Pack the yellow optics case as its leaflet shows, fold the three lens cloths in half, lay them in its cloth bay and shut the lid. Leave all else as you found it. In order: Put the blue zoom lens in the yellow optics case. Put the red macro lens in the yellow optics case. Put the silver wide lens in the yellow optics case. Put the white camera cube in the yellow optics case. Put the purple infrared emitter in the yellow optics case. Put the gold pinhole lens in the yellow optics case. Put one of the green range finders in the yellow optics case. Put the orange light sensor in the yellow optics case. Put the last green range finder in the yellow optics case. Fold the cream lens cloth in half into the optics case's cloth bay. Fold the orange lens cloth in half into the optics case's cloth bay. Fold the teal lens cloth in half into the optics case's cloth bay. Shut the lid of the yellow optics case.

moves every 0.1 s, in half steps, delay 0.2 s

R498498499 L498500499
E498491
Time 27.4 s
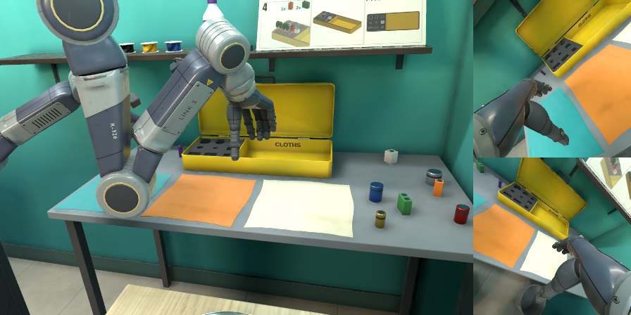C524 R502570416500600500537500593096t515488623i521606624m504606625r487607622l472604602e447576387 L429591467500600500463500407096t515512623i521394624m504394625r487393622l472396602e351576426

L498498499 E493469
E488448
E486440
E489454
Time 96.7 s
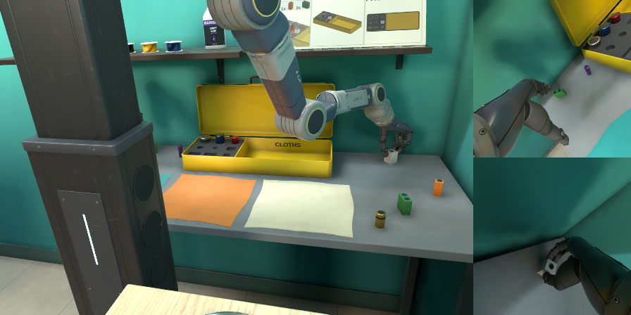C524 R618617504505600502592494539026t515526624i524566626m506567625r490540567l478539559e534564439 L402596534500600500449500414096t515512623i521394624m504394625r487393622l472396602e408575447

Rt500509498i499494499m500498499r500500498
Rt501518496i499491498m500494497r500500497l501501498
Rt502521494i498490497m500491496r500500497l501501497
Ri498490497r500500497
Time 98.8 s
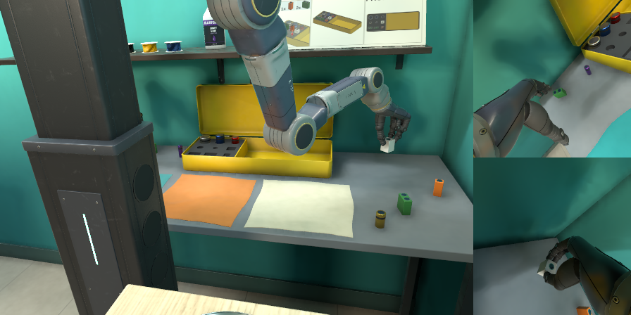C524 R609602494507600503588492548023t515527624i524564625m506565625r490542556l478542551e525571429 L402596534500600500449500414096t515512623i521394624m504394625r487393622l472396602e408575447

R413494487500478500500
R407498502498478501500
R404498505498476501500t503520494i498489497r500501500
R404498505501476502500
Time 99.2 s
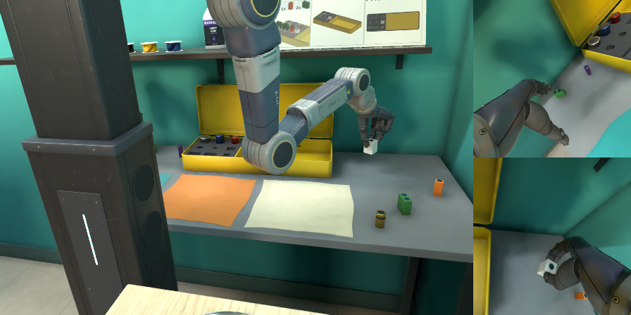C524 R592599486507600505578491561023t515527624i524564625m506565625r490542556l478542551e513575418 L402596534500600500449500414096t515512623i521394624m504394625r487393622l472396602e408575447

R405500507501478502500
R405500507500478500500
R407500513498478501500
R410498523499482503500
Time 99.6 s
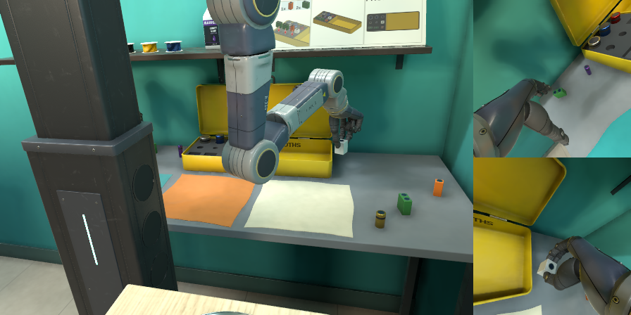C524 R571599488506600506567492574023t515527624i524564626m506565625r490543556l478542551e503576410 L402596534500600500449500414096t515512623i521394624m504394625r487393622l472396602e408575447

R412500531499484503500
R414500534498484501500
R415500536498486501500
R415500536501486502500
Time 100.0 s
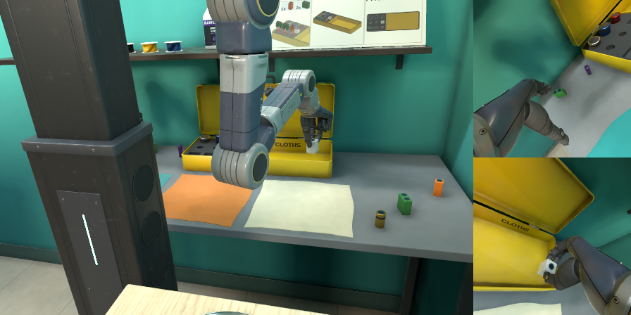C524 R550599493505600506555493583023t515527624i524564626m506565625r490543556l478542551e499575403 L402596534500600500449500414096t515512623i521394624m504394625r487393622l472396602e408575447

R413500537501486502500
R414498539499486503500
R416498538498486501500
R415500536498486501500
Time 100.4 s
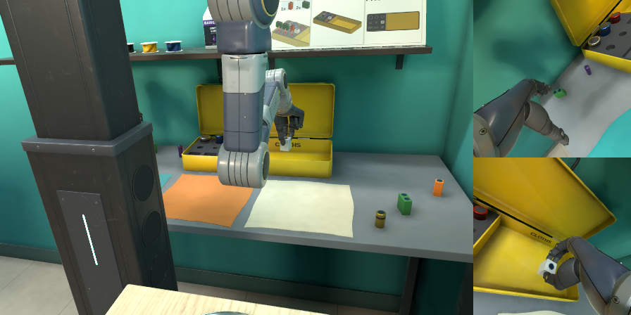C524 R531599502503600506546493589023t515527624i524564626m506565625r490543556l478542551e501575403 L402596534500600500449500414096t515512623i521394624m504394625r487393622l472396602e408575447

R413500537499486503500
R414498539501486502500
R416500538500488500500
R419504539500490500500
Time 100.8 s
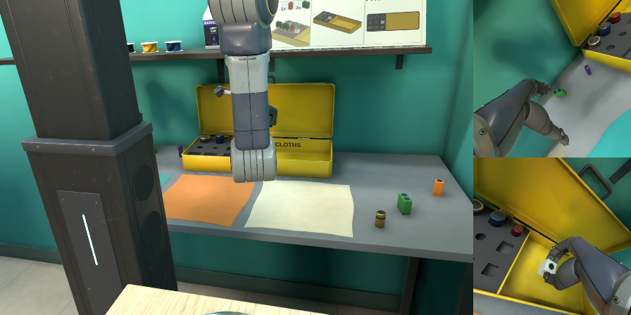C524 R512600511502600505536495593023t515527624i524564626m506565625r490543556l478542551e506576410 L402596534500600500449500414096t515512623i521394624m504394625r487393622l472396602e408575447

R433508535
R451512527501498502500
R470516517
R488514507
